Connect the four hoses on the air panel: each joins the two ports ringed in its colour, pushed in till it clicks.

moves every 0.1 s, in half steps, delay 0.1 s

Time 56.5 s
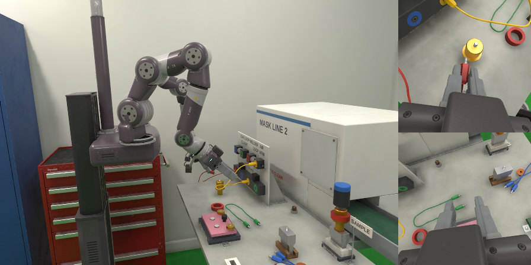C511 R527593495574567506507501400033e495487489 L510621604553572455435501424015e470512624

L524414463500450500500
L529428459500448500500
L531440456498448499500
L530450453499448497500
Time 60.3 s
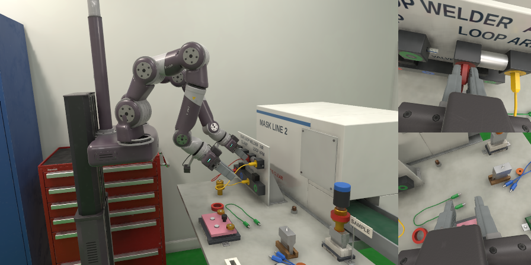C511 R526592495575566506507501400033e495487489 L551601585571569516521501402015e477502582

L509498504500500496500
L499498502499500497500
L494500501500500500500
L493500500
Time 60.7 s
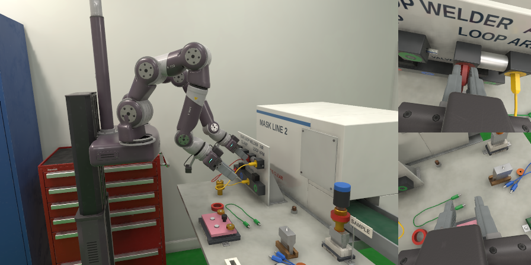C511 R527593495574567506507501400033e495487489 L552601585572568516522500402015e477502582

L493500500499500502500
hold
hold
hold
R504512491499508502495
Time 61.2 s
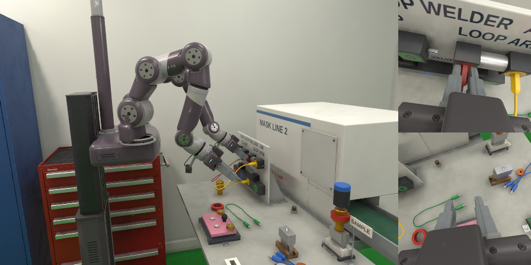C511 R527593495574567506507501400033e495487489 L552601585571568516522500402015e476502582

R514528478498518506500 L494500501501500503519
R524548463501528510500
R530562450501536513500 L493498500500500500500
R532574440500542514500 L481488500
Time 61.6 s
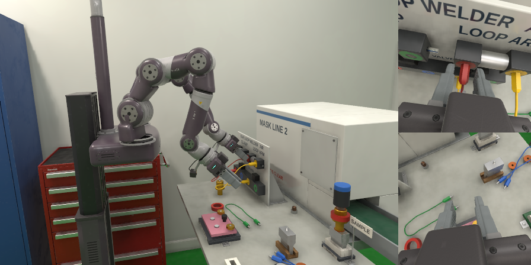C511 R531601489571570496493501400033e498491490 L551602585571569516522501402034e477502582

R534578436499546516500 L465478503500498500500
R536578433502548516500 L442470520
R536576433504548517500 L425470540500496500500
R536576433506548516500 L417476563
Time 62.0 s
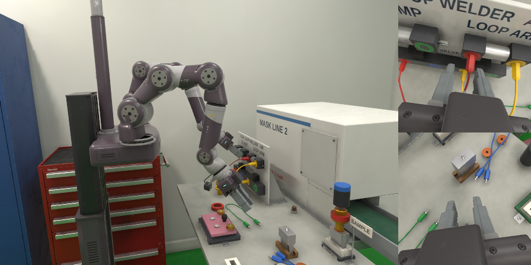C511 R539618475558578476461501408028e506502490 L543597587571569517522500403034e472497583

R537574436507548514500 L418486580500496500500
R534568443506546513500 L423496591500494500500
R530562453507540512500 L425500594501494498500
R524548466506530509500 L425500594501494498500e462494556
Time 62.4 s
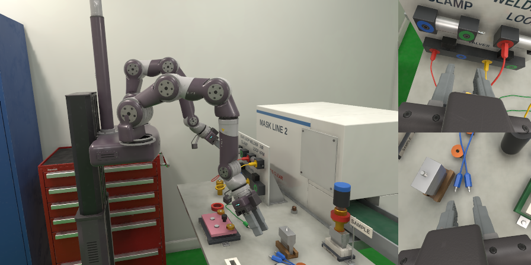C511 R546632464542584465436500423028e512515487 L528595601571568518525500403034e463490591

R517532478504520505500 L422498592501494498500
R506514490502510501500 L417496592500492500500
R499502497 L417492589501490498500
L421490582501490498500
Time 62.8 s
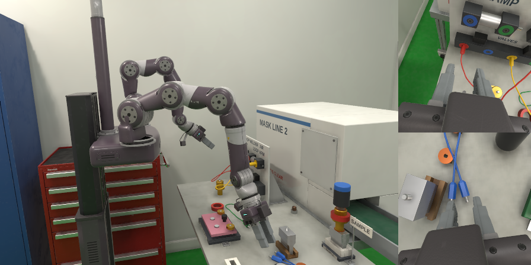C511 R550640458532587462424500435028e514522485 L510594622570568521529500404034e454489603

R497498501500500500500 L431492574501490498500
L448494559
L465496544502494501500
L480496523
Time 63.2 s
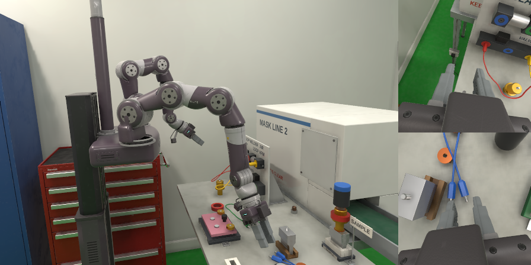C511 R550640458532587462424500435028e514523485 L497593636570567525534500406034e447487613

L490498508500498500500
hold
hold
hold
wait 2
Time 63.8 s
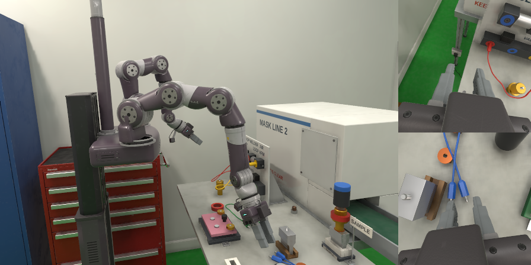C511 R550640458532587462424500435028e514523485 L496593637569567526535500406034e445486615

R496498502
hold
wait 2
R502506494
R505516484500502500500
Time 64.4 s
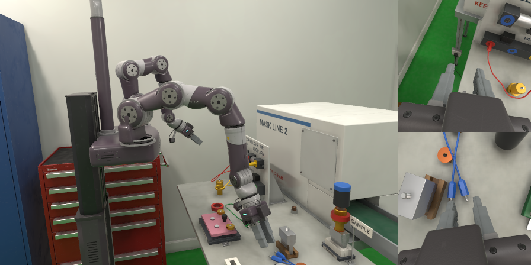C511 R550640458532587462424500435028e514522485 L496593637569567526535500406034e445486615

R509526479
R509530479
R507526485
R504518491
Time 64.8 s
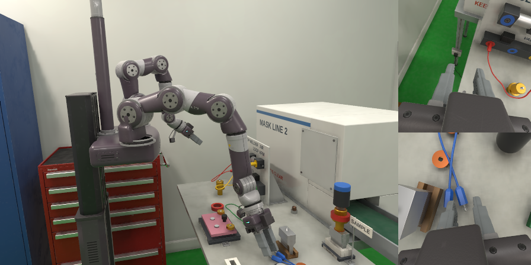C511 R552646454532587462424500435028e514528483 L496593637569567526535500406034e445486615

R503512495
R501508498498500499472
hold
R497500501
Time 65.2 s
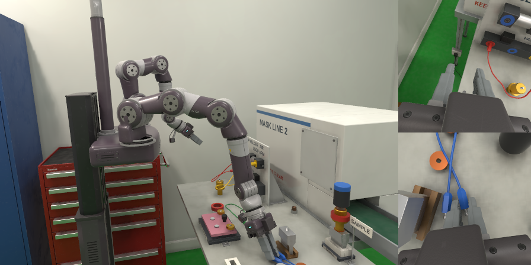C511 R553648453532586461424500435012e514532482 L496593637569567526535500406034e445486615

hold
R496496500
R492478502500506500500
R488454504499512497500
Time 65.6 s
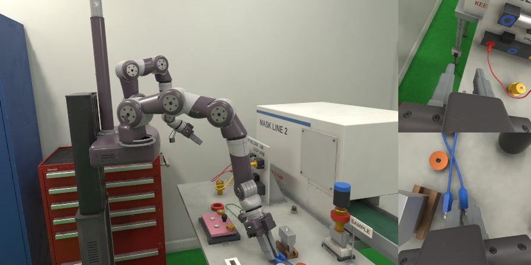C511 R553648453532586461423499436012e514532482 L496593637569567526535500406034e445486615

R482424510495522497500
R476408515493532496500
R478408524491540496500
R479422532489546498500
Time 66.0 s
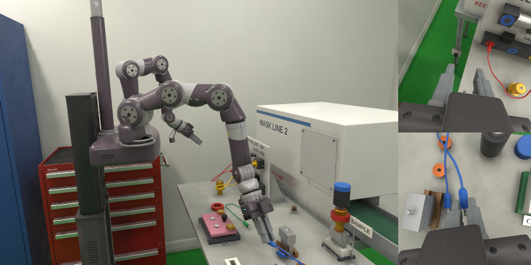C511 R549632456527584454413501450012e514519486 L496593637569567526535500406034e445486615

R483442541489552498500e502474537 Le526496519
R486460548491554499500
R491478558493554500500
R492498564497552501500
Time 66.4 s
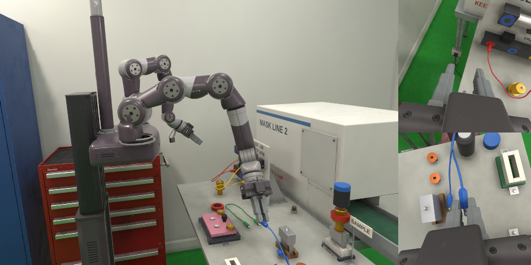C511 R547621465509581442401500485012e514511499 L496593638569567526535500406034e449486617

R496518566502546501500
R502538568507538500500
R507564571511530498500 L498498499
R511584569514524497500
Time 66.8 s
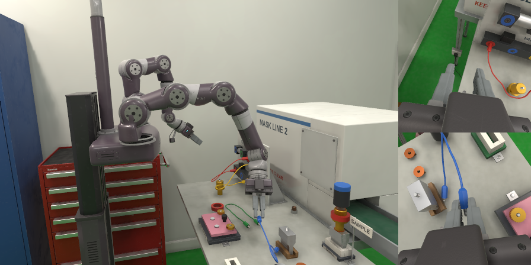C511 R547627479490582444401500516012e517518509 L496593638569567526535500406034e449486617

R509588553514516497500
R506578535509508497500
R503560518505504496500
R501540506
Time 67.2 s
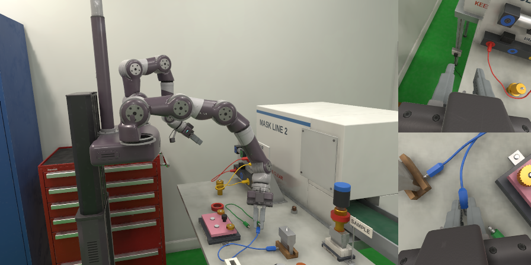C511 R549644489485586451404499527012e518536513 L496593638569567526535500406034e449486617

R500518500
hold
R498500499
hold
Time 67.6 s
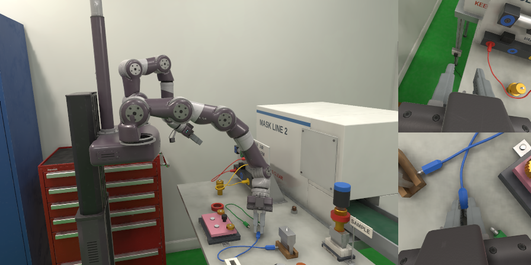C511 R549648490486586452404500527012e517542513 L496593638569567526535500406034e449486617

R498498499500500500521
L497498501
R498494499500498500515 L496498502
R498482499500490500500 L495498504
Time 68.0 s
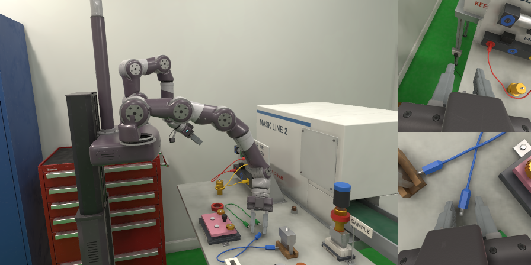C511 R549648489486586452404500527039e517542513 L496593638569567526535500406034e449486617

R500466500500480500500 L494498506500498500500
R500452500500468500500 L494498506
R497446498500460500500 L494498506
R496450495500452500500 L494498506
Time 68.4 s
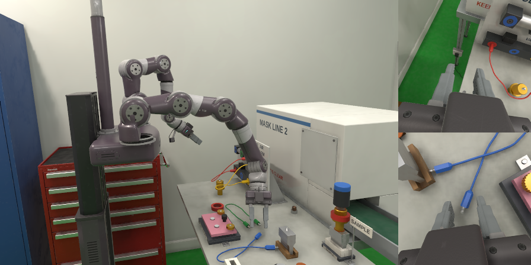C511 R550641489495586450400500509039e517533514 L495593639569567526536500407034e448486618

R495458492499448502500 L495498508500498500500
R495470490497446501500 L495498508
R493478488498446499500 L494498506501498498500
R491486487500446500500 L493498507
